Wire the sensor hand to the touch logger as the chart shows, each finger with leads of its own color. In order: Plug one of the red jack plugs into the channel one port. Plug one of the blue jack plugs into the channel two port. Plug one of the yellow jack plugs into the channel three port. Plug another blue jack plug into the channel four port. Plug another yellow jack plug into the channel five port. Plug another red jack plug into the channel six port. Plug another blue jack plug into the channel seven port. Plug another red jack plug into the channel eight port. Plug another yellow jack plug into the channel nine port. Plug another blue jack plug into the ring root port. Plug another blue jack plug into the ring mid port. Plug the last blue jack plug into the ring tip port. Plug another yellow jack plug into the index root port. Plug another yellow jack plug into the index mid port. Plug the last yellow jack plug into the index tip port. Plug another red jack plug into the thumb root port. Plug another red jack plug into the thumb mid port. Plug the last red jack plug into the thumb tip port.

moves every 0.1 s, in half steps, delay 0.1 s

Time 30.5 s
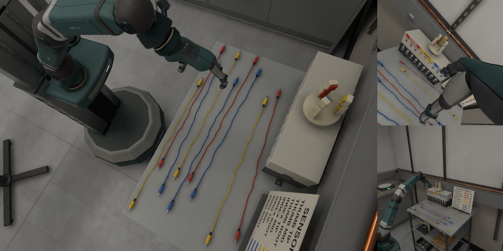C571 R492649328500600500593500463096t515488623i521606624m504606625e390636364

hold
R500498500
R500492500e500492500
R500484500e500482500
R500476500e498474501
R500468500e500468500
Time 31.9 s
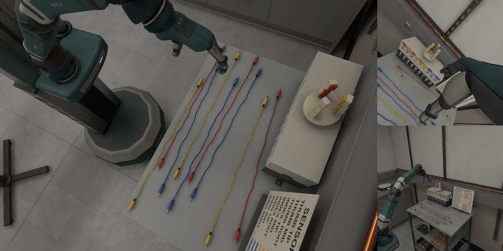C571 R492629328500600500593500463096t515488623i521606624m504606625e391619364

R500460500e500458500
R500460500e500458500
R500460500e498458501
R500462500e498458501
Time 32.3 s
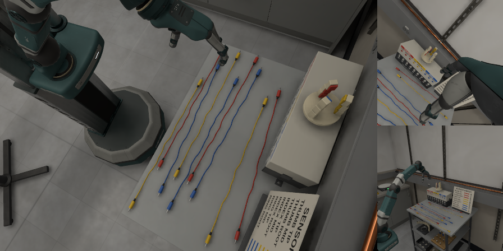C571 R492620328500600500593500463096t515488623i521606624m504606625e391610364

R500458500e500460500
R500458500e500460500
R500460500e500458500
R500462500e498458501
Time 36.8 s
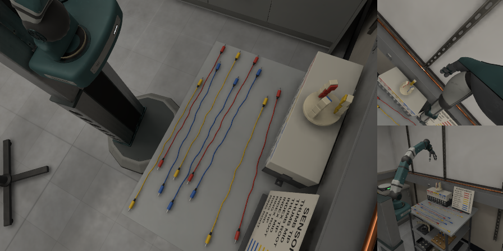C571 R540569319500600500595500468096t515488623i521606624m504606625e436556350

hold
hold
Rm500497500
Ri498500500m500480498
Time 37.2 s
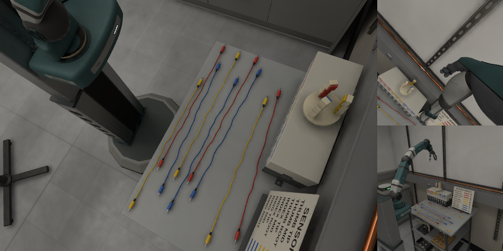C571 R540569319500600500595500468096t515488623i521606624m504606625e436556350

Ri496500500m500453483
Ri495500500m502445459
Rm502461454
Ri498500500m502485468
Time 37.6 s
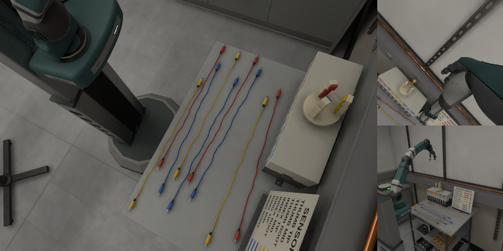C571 R540569319500600500595500468073t515488623i516605624m506547588e436556350

hold
Rm500499496
Rt500502501i499498501
R493516507502502499500t500512501i500489501m500500499
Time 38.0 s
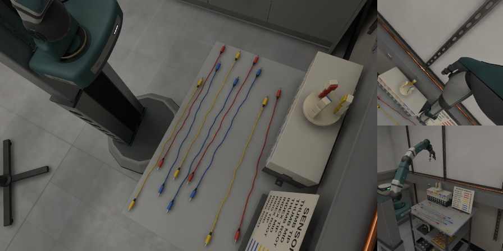C571 R540569319500600500595500468071t515488623i515605624m506543575e436556350

R483538517503502498500i500488501
R468558528505504496500t500512501i500488498
R461574535506506495500t500507499i500488489
R459584539508506497500t500504498i500486483
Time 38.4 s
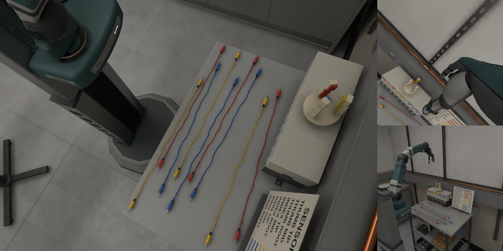C571 R535581325503600504593499464048t515502625i515587622m506544574e422549355

R461586538508506497500t500506493i501489485
R462588540508506497500t500511485i501491492
R462588540508506497500t500510484i501490498
R462588540508506497500t500510488i501489500
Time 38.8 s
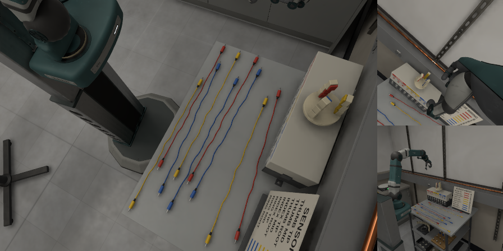C571 R526600333506599509592498460029t516514612i517572607m506544574e410544360

R464588539508506497500t501510494i500495500
R465590537508506497500t501510498i500496500
R465590537508504497500t501505500i500499500
R467590536508504497500t500502499i501493497m500500498
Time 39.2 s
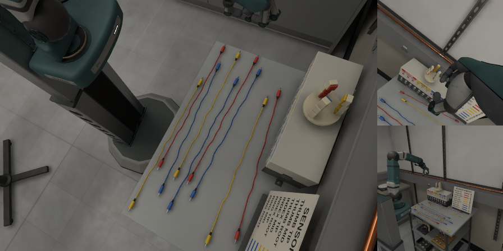C571 R519620341509599514590498457015t517525606i517566608m506543574e404543362

R467590536509506496500t500501500i500499500m500500501
R470590537509506496500t501503500m500500501
R470592537508504497500t501504500
R470592537508504497500t501504499i501496499m500500499
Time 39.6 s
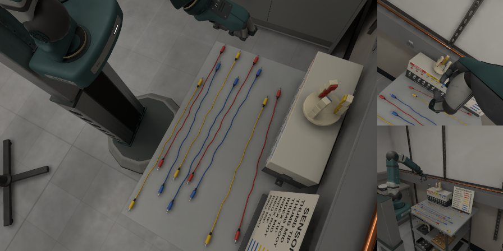C571 R512639349513597520588498453011t517527606i518564608m506543574e404543363

R471594536509504496500t500499500i500500501m500500499
R471592536509504496500t500501500i500501500m500501500
R473592534510504497500m500500501
R476594535509504499500
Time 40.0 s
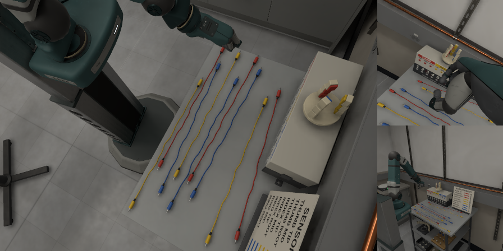C571 R506659357516595526587499450010t517529606i518564608m506544574e412545362

R476596535510504497500
R476594535509504496500
R477594534509504496500
R478596531510504497500
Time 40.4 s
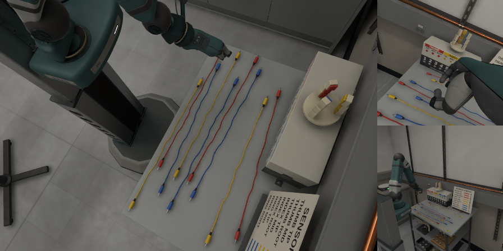C571 R501680364519593532585501448009t517530606i518565608m506543575e430551362

R479596532510504497500
R483582527508502497500
R488562521506502498500
R491536511
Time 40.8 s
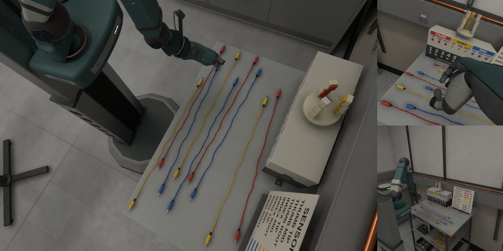C571 R497698370521590538584503446009t517530606i518565608m506543575e448564363

hold
hold
R521506492500502500500
R545516484500504500500
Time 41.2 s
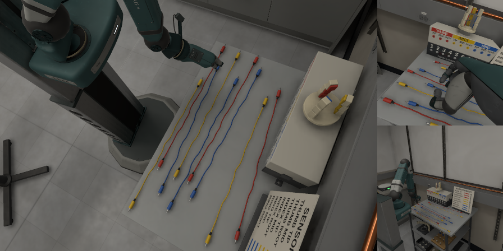C571 R498700370522590538584503445009t517530606i518565608m506543575e450566363

R566522475502506499500
R576524469500506497500
R580528467500506497500
R580530464500506497500
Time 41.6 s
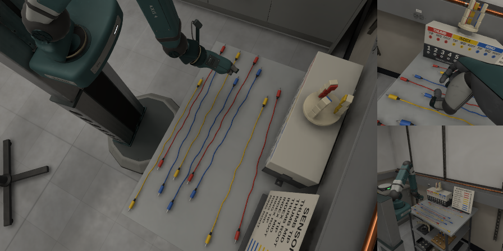C571 R514705365524590537581503442009t517530606i518565608m506543575e457573360

R582530463500506497500
R580530464500506497500
R579534465500506497500
R579536465500506497500
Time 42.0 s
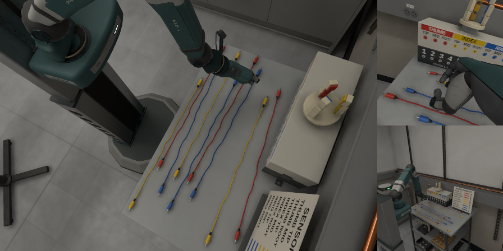C571 R529711359526589537579502439009t517530606i518565608m506543575e462581358

R577540466
R573546467499504498500
R566554469499504496500
R559560472
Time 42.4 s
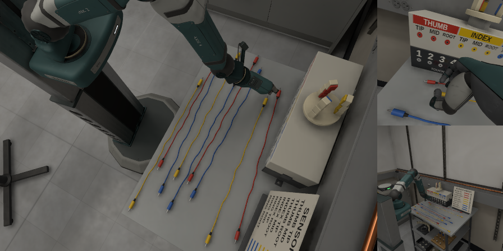C571 R546721352528589536577501436009t517530606i518565608m506543575e469594355

R538556480
R518546487
R505526494
hold
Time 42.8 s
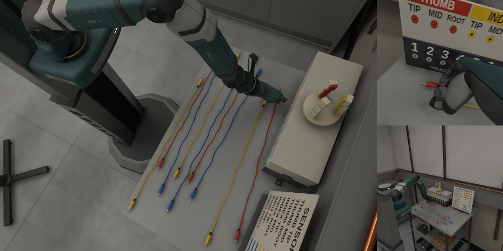C571 R553732349530589535576500436009t517530606i518565608m506543575e473608353

hold
hold
R511502502
R522508506
R525512507500498500500
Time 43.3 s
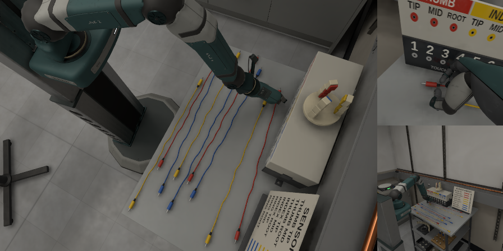C571 R554732349530589535576500436009t517530606i518565608m506543575e474610353

R522514506
R512518503500498500500
R504522499
R499520498500500500500
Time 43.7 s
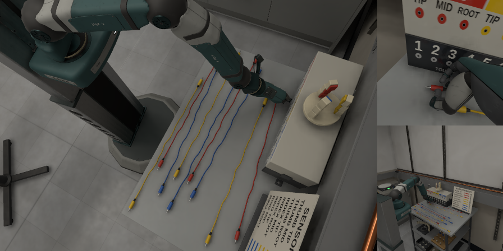C571 R559736351529589536577500437009t517530606i518565608m506543575e475616354

R499512498
hold
R500502500
Rt500505500i500495500
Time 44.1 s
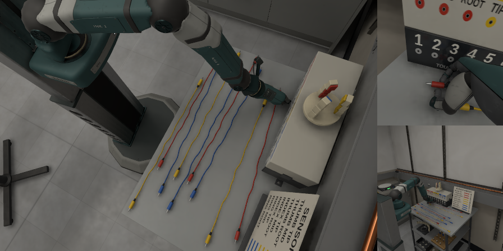C571 R559739351529589536577500437009t518530606i518565608m506543575e475618354

hold
hold
Ri500500501
Rt500500499i501497499m500500499
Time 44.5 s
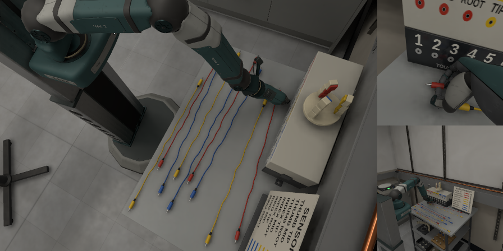C571 R559739351529589536577500437003t518534606i518561608m506543574e475618354

Rt501508495i502489494m500500497
Rt502515491i504483489
Rt502515491i503485491m500500497
Rt501513494i502488495m500500497
